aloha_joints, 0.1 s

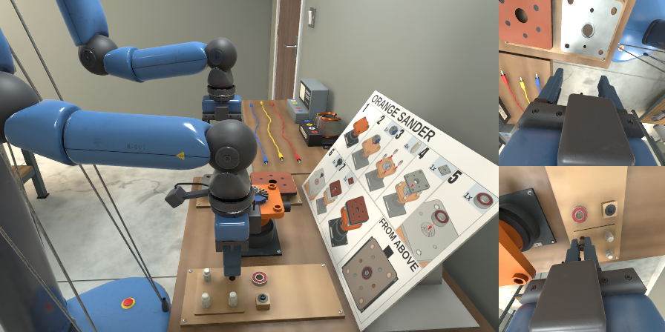R joints 9 3 86 0 -88 -7, 446 -277 37, 0 0 -100, -5 -100 0, 12. L joints -19 5 95 0 -100 -73, 445 89 102, -1 0 -100, -100 4 1, 68. Torso joints 831. Base. Camera 424 -671 443, 11 87 -47, 99 -11 2
[-0.333, 0.087, 1.652, 0.002, -1.746, -1.281, 0.72, 0.166, 0.047, 1.496, -0.002, -1.541, -0.115, 0.13, 0.831, 0.000, 0.000, 0.000]

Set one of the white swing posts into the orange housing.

[-0.333, 0.087, 1.652, 0.002, -1.746, -1.282, 0.72, 0.149, 0.045, 1.624, -0.002, -1.669, -0.099, 0.00, 0.831, 0.000, 0.000, 0.000]
